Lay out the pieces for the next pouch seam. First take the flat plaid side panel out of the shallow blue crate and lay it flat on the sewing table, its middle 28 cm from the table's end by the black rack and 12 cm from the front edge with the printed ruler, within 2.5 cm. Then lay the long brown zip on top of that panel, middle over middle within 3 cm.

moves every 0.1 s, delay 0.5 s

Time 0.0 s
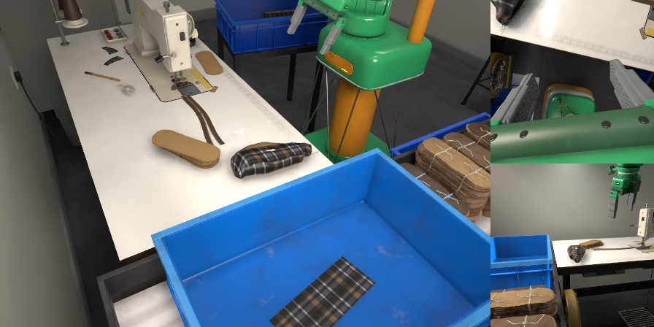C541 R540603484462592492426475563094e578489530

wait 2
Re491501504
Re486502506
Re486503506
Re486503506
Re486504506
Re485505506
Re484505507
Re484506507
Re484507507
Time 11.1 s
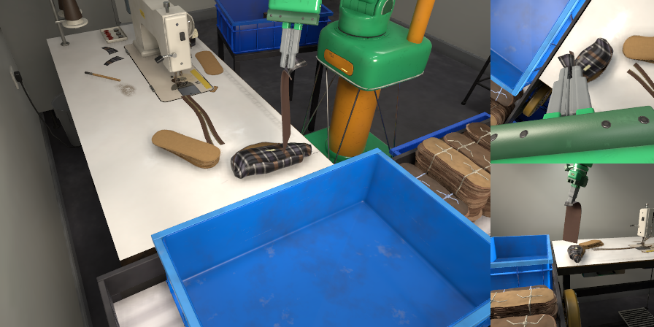C541 R519591428489593465405501532003e568499495

R473511548503512499500
R473511548502512499500
R473511549502511500500
R473510549502511500500
R472510548502511499500e481501518
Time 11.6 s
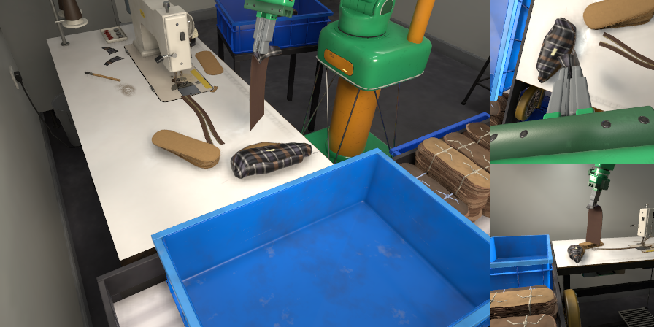C541 R506595453480593470418501557003e568497505

R474512547502511499500e479503517
R479520539502511500500e481508510
R486528527502511500500
R499533502502508500500
R511535480
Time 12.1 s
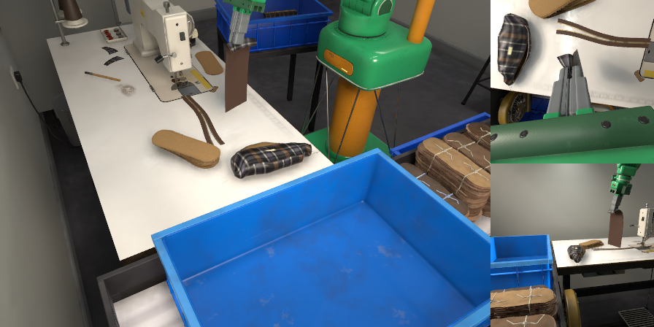C541 R492601479476594477432501573003e559497515

R517536469500501501500
R518536467
R520535467500501501500
R520535467
R519536467499501500500e505526471
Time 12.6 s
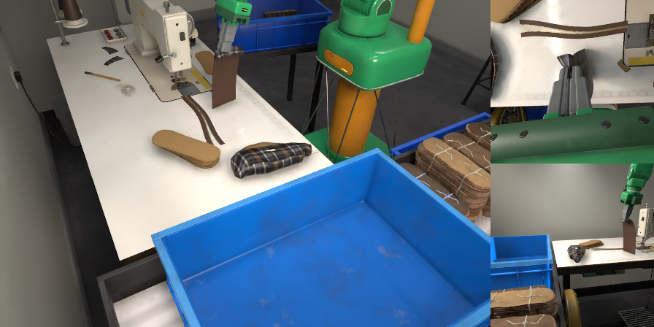C541 R486614491474595483445500584003e550502518

R519535468499501500500e504525473
R517532471e506525474
R515529474500501500500e507524476
R514527475
R514526476499501500500
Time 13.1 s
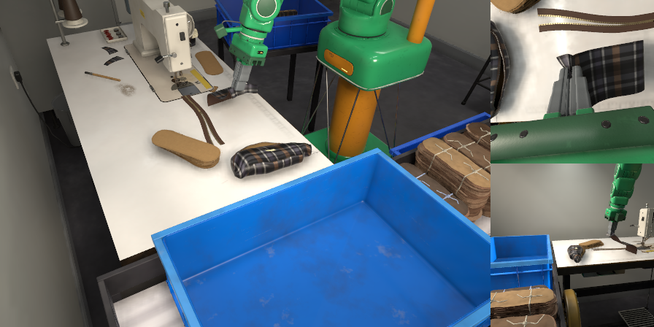C541 R496633473473595484446499584003e553516501

R513524480
R510520484
R507515488
R505511492
R503506496
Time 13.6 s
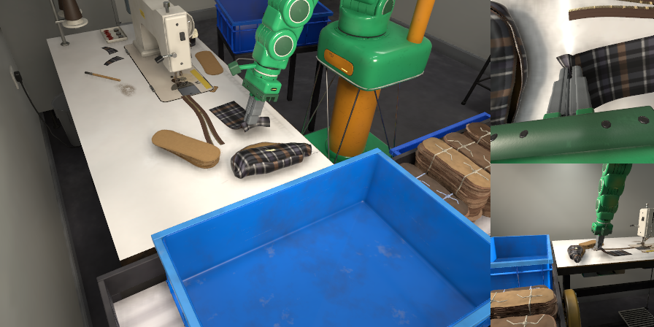C541 R503649458472595484448499586003e557529487

hold
hold
hold
R500501500500500500540
R500501500500500500540
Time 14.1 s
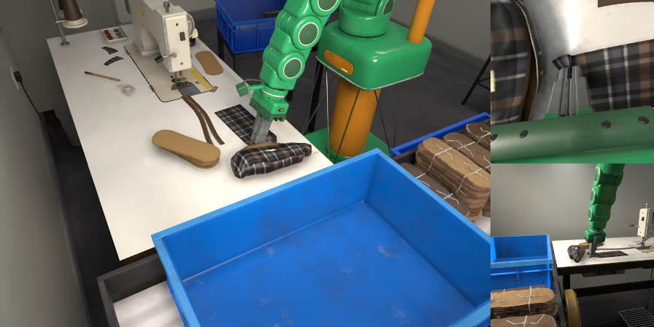C541 R507658451472595484449500586003e560538479

R500501500500500500540
hold
hold
hold
hold
hold
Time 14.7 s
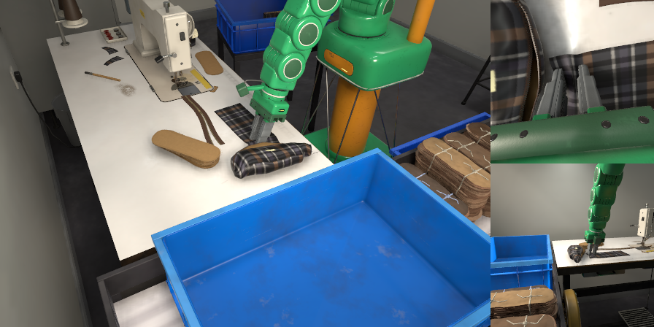C541 R508658451472595483449500586026e560539479

R499489502500500500487
R497476505
R489469512
R480467520500499501500
R471471528
R466477534e469477529
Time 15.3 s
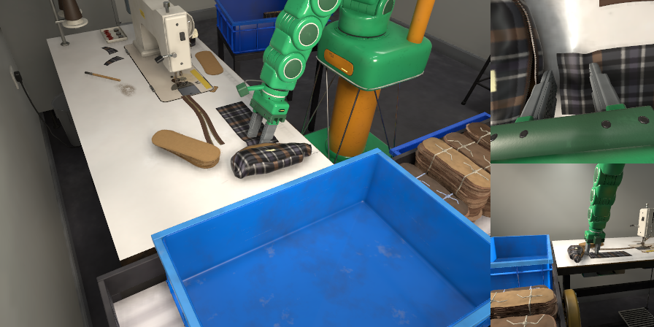C541 R508657451472595484449500586044e560539479

R463479536500500500500e465479532
R463479536
R464479535500500501500
R467482532500499501500
R475487525
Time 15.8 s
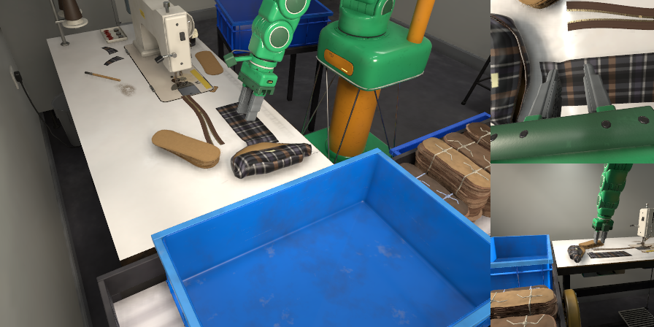C541 R498642462472594483448500585031e557527488

R484491517
R492496509
hold
R500500500
hold
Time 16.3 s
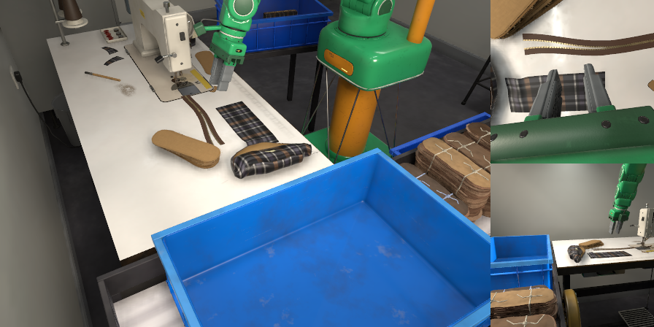C541 R480631480471594482447500585031e541517506

R499501501
R493507505
R486515510
R479524516500501500500
R474530520
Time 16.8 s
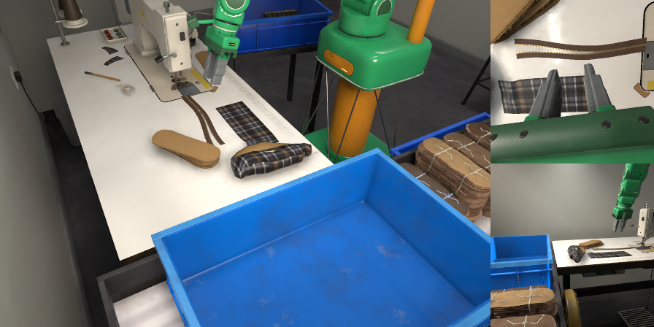C541 R477630483471594482447500585031e538515509

R470531521
R471532521
R478531518
R485526512499501501500
R492520507
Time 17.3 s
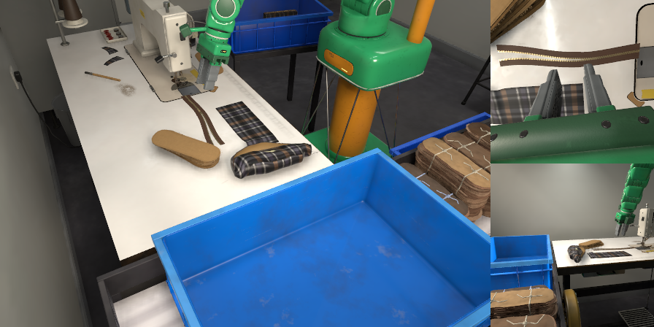C541 R470638489472594483448500585031e530520512

R497514503
R499510501
R499507500500500501500
R499504500
hold
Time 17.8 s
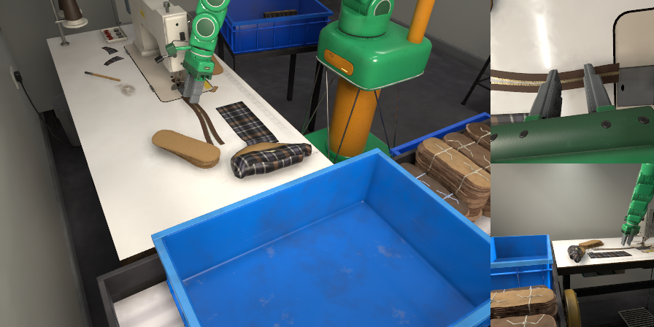C541 R459654498472594483449501586031e511532520

hold
R499504500500500500490
R499505500500500500490
R500504500500500500490
R500504500500500500490
R499504500500500500492
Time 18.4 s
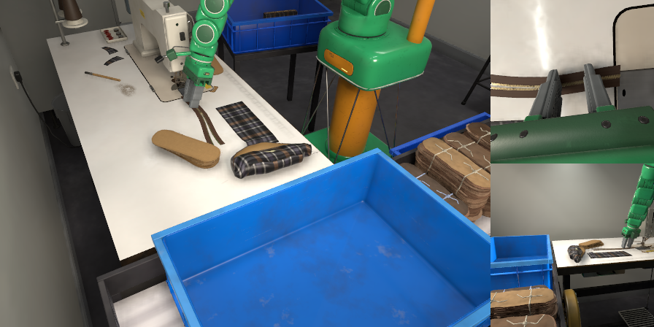C541 R458658499471594482448500586031e508536521

R499503500500500500494
hold
R500500500
R500490498
R501478495500500501495
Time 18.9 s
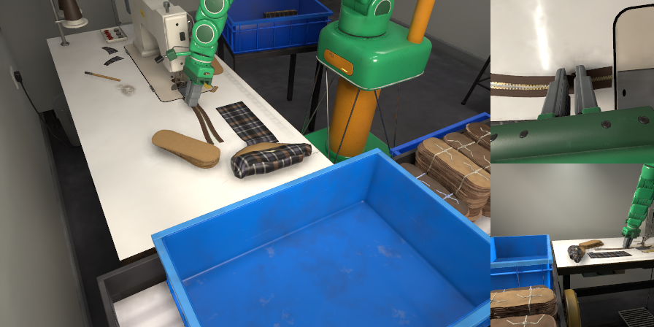C541 R458658499471594482449500586006e508536521

R503465489
R506459483
R508458479
R508459477
R506468481
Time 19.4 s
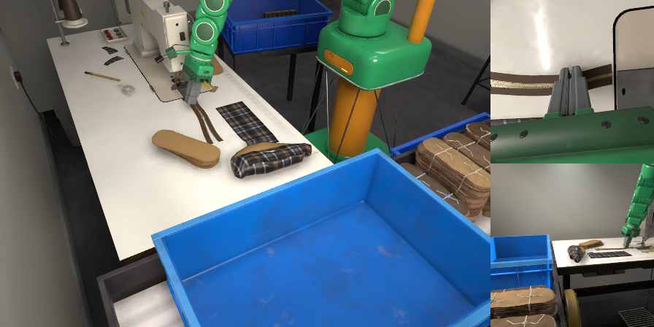C541 R458655498471594482448500586002e509535520

R505481487
R503490493
hold
hold
hold
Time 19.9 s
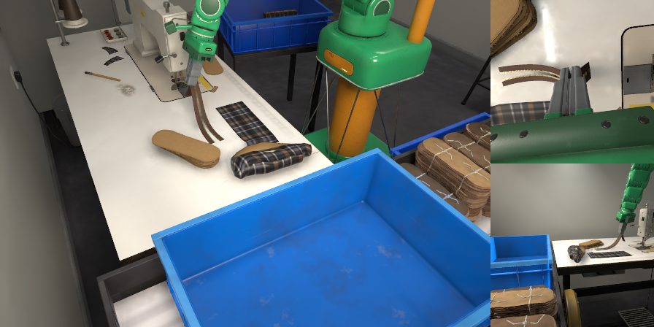C541 R462634488470594482449500586002e525522513

hold
hold
hold
hold
hold
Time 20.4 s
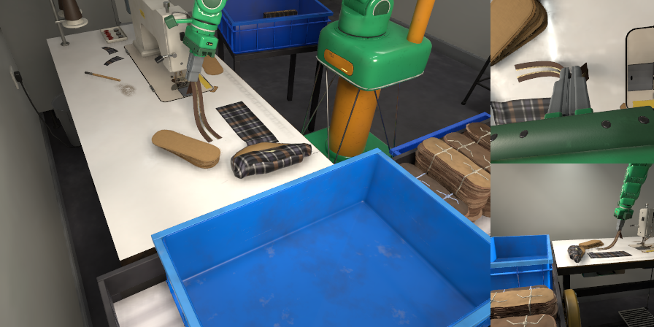C541 R463630486471594482449500586002e529520511

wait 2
R503497495500499500500
R506493490
R510490485500498500500e511495493
R513487480500498500500e514493491
R516483474500497500500
R517478471500496500500
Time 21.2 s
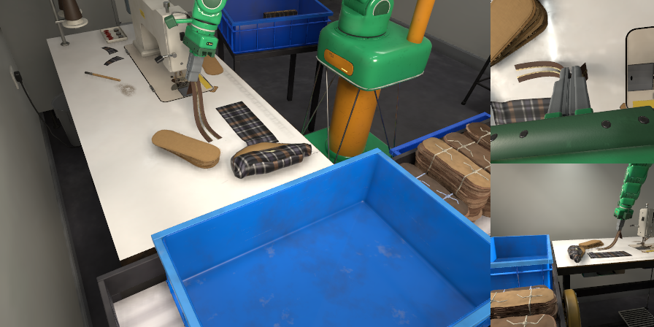C541 R463630486471594482449500586002e529520511

R518473471500496499500
R518470473500496499500
R518467475500496499500
R518466477499495499500
R518470482499496499500
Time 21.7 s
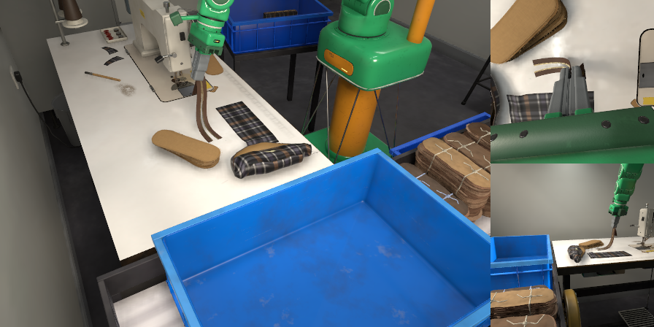C541 R468624476471594481445500584002e536517506

R520476485500497499500
R523481486e520489497
R527485486
R532491484
R534497483
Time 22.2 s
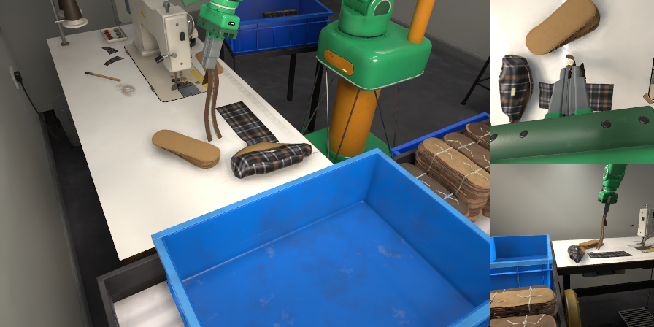C541 R478607461472594479439500579002e549511501

R535500483501500499500
R536501484
R534502486
R531505489
R522507497501500499500
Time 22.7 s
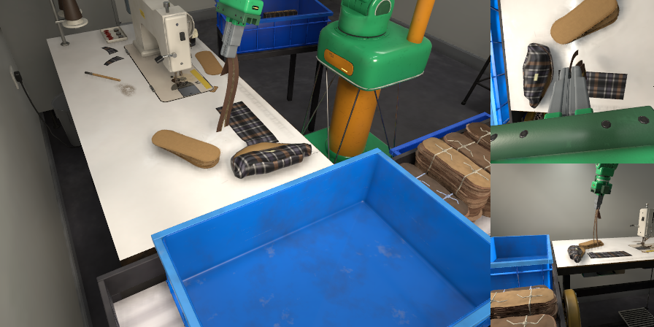C541 R492598453473594478437500578002e562506498

R512509504502500500500
R505513511503500501500e507504499
R499516517504501503500e506506499
R491519523505501503500
R484523529505501503500
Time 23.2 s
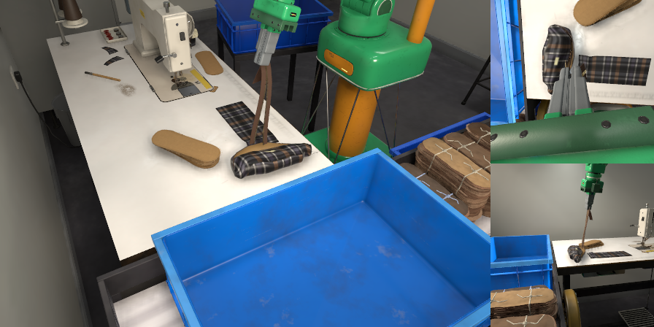C541 R510599444474594479437500578002e579508493

R480527533505501503500
R479529534505501504500
R479532534505501504500
R478534534505501504500e483517497
R478533533505501504500e481517497
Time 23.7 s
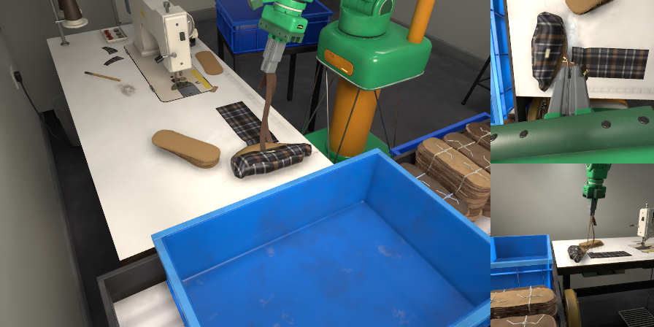C541 R512607451471595485438494578002e582512493

R479532533505501505500e482519497
R481532532506501505500e484522495
R482532528506501505500
R485529523505501504500
R488526518504501504500
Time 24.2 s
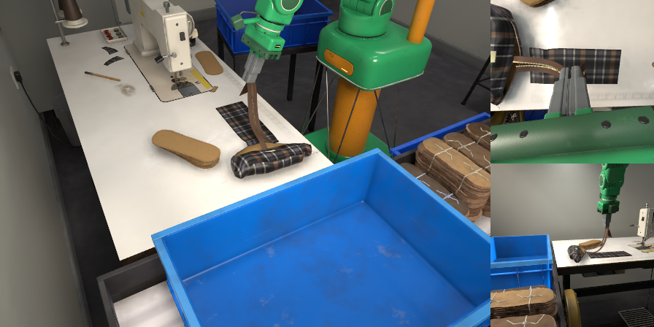C541 R501623470466594493440484578002e574519492

R493526513
R495525508
R498520503
R500515500
R500512499
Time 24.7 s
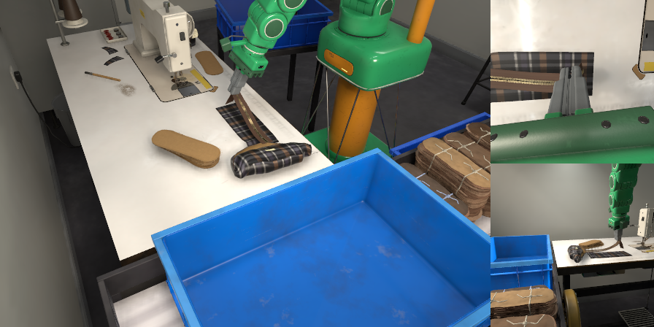C541 R491641485460591503443472577002e564531490

R500509499
R501505499501500500500
hold
R500500500
hold
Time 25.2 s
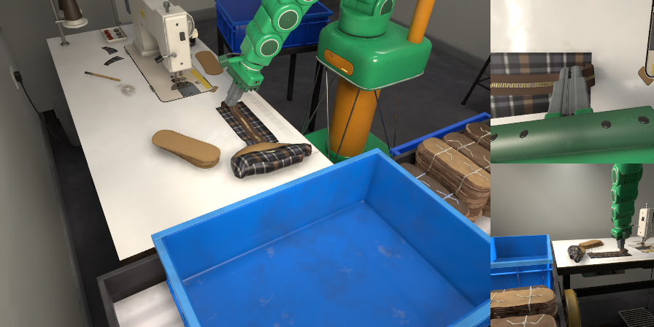C541 R489653489458591505444470577002e559539488

hold
R500499500500500500525
R500497500
R500496500
R500495500499500500500
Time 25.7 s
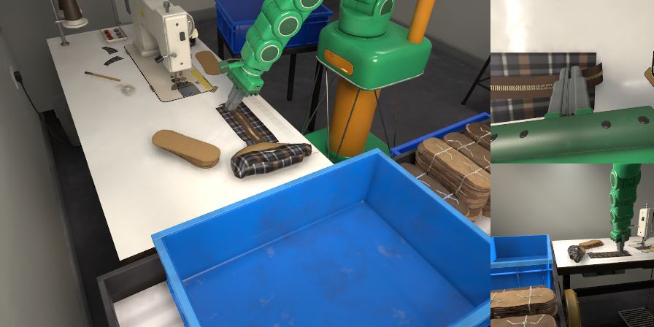C541 R489655489458591506444469577002e559541487

R501487498498499499500
R503477495496498497500
R505467492494498496500e492461521
R508459491492498495500e494455527
R513454489491497494500e500453530
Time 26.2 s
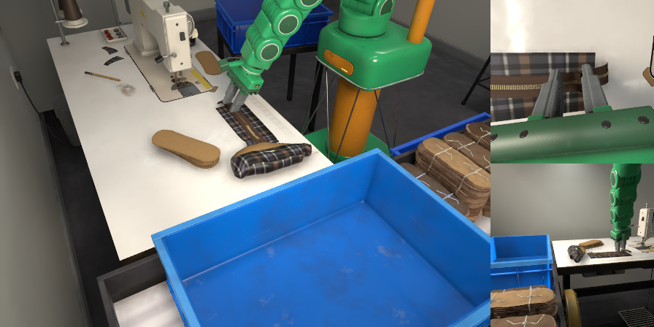C541 R489654489458591506444469577027e559541487

R516452488491496494500e504455532
R518452488491496494500
R517457490492497493500
R512466492494497495500
R508478494496498496500
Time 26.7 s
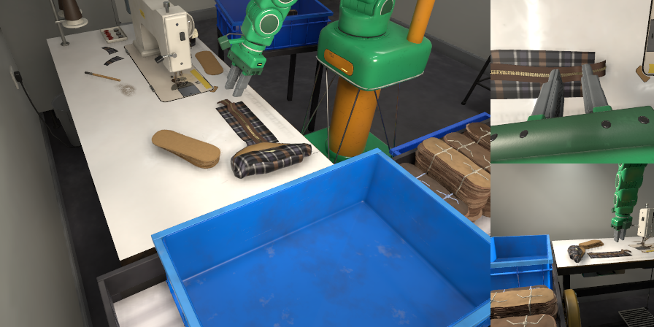C541 R492638485464593494440481578027e557524496

R504489497
hold
hold
hold
hold
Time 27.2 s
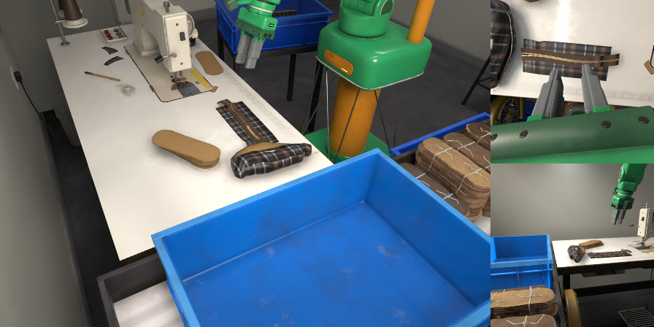C541 R500616480473594479434498575027e561504511

hold
hold
hold
hold
hold
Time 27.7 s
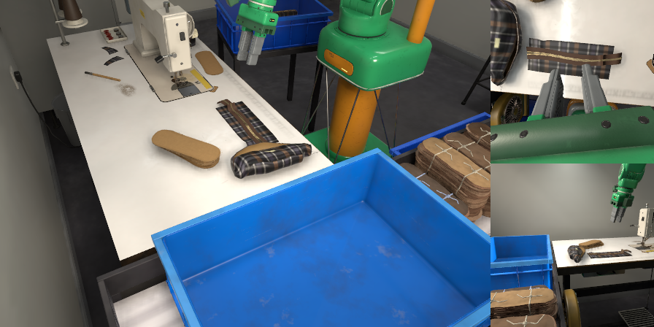C541 R501614480474594478434500575027e561502512

hold
hold
hold
hold
hold
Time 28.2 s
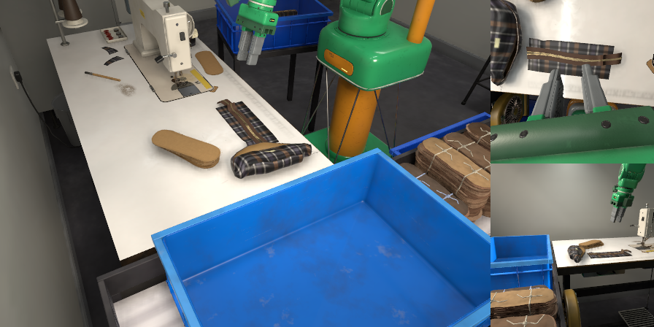C541 R501614480474594478434500575027e561502512

done
